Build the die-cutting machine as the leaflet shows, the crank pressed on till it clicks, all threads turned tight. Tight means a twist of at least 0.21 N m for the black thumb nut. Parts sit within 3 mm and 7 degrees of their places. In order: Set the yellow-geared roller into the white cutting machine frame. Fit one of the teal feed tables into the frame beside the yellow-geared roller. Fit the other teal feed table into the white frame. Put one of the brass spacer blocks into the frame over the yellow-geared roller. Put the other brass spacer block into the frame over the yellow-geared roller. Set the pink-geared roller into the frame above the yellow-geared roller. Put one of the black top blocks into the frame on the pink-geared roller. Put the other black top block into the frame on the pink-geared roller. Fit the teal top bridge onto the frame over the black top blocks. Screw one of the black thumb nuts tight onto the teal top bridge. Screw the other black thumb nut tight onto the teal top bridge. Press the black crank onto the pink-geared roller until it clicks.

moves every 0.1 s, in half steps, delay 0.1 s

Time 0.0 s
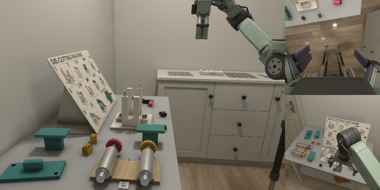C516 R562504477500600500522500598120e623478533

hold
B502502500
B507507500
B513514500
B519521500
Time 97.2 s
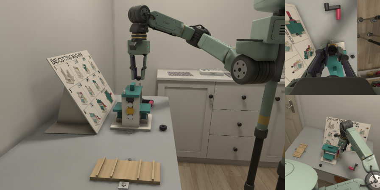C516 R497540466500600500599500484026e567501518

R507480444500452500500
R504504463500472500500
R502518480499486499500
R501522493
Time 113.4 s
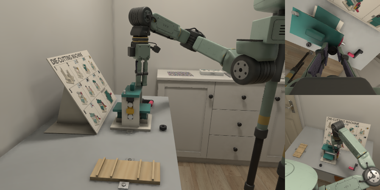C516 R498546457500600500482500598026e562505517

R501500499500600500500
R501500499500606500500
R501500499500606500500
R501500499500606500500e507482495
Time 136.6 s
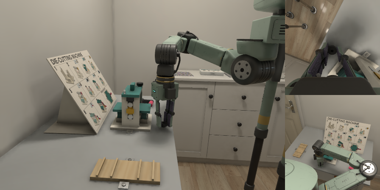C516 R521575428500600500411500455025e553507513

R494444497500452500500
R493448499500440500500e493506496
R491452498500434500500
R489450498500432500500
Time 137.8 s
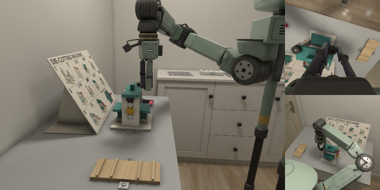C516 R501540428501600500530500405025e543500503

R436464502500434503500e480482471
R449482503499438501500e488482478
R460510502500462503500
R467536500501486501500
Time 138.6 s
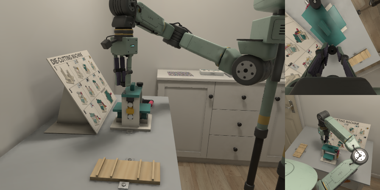C516 R485541429500600501571500430025e538502498

hold
R500500500
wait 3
R500500500
R501504499
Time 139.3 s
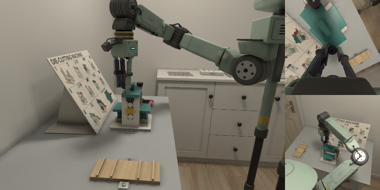C516 R485541429500600501571500430025e538502498

R501508499
R500508500
R500508500
R500510500
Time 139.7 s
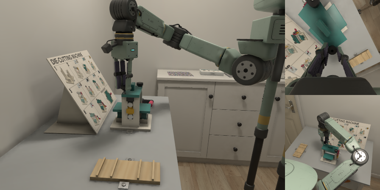C516 R485543428500600500571500430025e538503498

R500510500
R500508500
R500506500
hold
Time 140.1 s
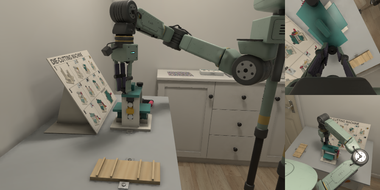C516 R485545428500600501571500430025e538504499

hold
R500502500500542500500
R500502500499586501500
R500502500500602500500
R500502500499602499500
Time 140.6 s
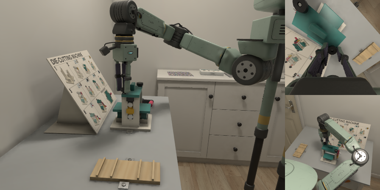C516 R485545428500600500537500407025e540499499

R500502500500602500490
R500502500500602500500e511474497
R501502501500602500500e501500501
R501502501500602500500
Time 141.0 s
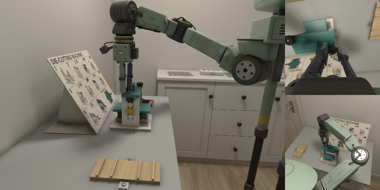C516 R485545428500600500461500408025e541495498

R503502500499600499500e500500500
R503502500500602500500e497508503
R503502500500602500500
R503502500499600499500e501500501
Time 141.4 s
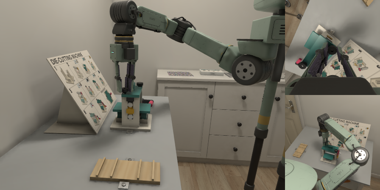C516 R485545428499600500408500462025e542493498

R503502500499602499500e500506503
R503502500499594499500
R503502500500558500500
hold
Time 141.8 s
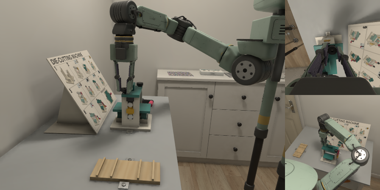C516 R485545429499600500405499531025e543492498

hold
hold
R500500500500500500500
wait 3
R501502499500496500510
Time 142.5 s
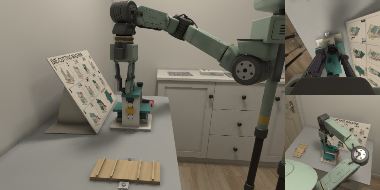C516 R485545429499600500406499535025e543492498

R503502500500488500509
R503502500500452500500
R500500500500416500500
R499500499500398500500
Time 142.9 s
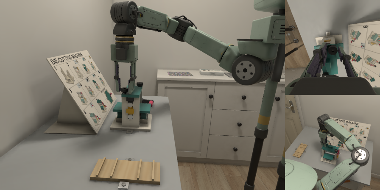C516 R485545429500600500400500501035e542495498

R499500499500392500500
R500500500500392500500e483538501
R501500501501394499500
R500500500501392501500
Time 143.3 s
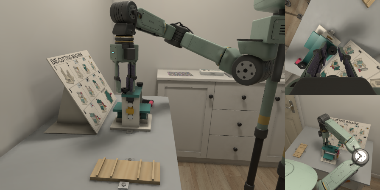C516 R485545429500600500431500428035e539503499

R500500500500390500500e499504501
R500500500500390500500
R500500500500394500500e500498500
R501502499500392500500e503494500
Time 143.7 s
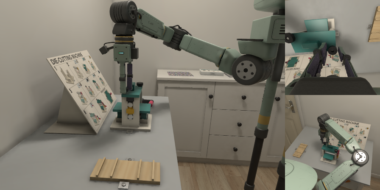C516 R485545428500600500507500400035e538504499

R500500500500392500500
R500500500500390500500e501498501
R500500500500392500500
R500500500500392500500e503494500
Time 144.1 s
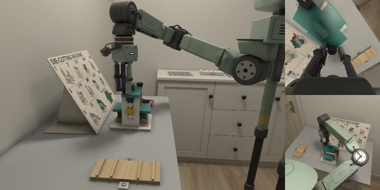C516 R485545429500600500578500437035e538504499

R499500499500394500500e504492501
R500500500500394500500
R500500500500392500500e501498501
R500502500500392500500
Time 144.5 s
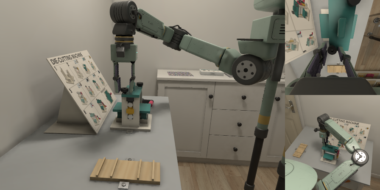C516 R485545428500600500599500514035e538503499

R501498501500392500500e500502500
R500500500500392500500e504492501
R500500500500392500500
R500500500500392500500e500500500
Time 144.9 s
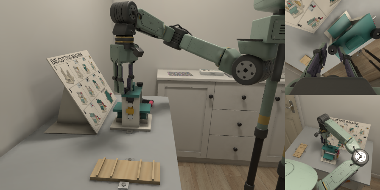C516 R485545428500600500557500582035e538504499

R500500500500392500500e503496500
R500500500500394500500
R500500500500394500500e500498500
R499502499500394500500e503492500
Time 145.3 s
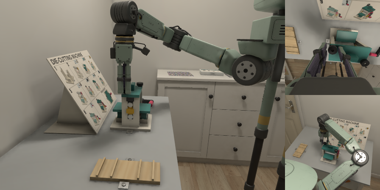C516 R485545428500600500479500598035e538504499

R500500500500398500500
R500500500500436500500
R500500500500478500500
hold
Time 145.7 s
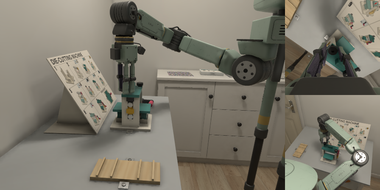C516 R485545428500600500436500577035e537506499

hold
R499500501500502500483
R500500500500510500500
R500500500500544500500
R500500500500580500500
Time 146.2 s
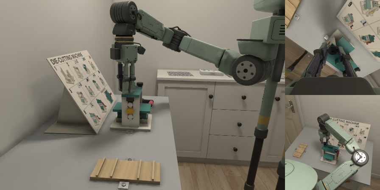C516 R485545429500600500442500581028e538504499

R501500499500598500500
R501500499500602500500
R501500499500604500500
R501500499499604499490
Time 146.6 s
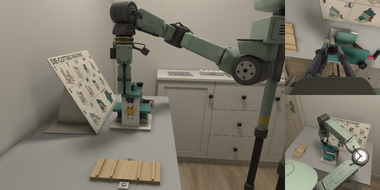C516 R485545429499600500510500599025e540498499

R501500499499604499500
R501500499500602500500e504490498
R501500499500604500500
R501500499500604500500e497504500
